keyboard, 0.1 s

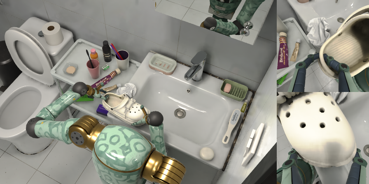R -4 1302 711, -33 82 46, 81 0 59, 83, tips 0 -53 95, 0 52 94. L -173 1284 832, 63 73 27, 40 0 -92, 3, tips 0 4 95, 0 -10 97. Camera 2164, -1 83 55, 100 2 0

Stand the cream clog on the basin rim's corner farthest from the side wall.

R> a3 f1 x4 L> a3 w1 x3
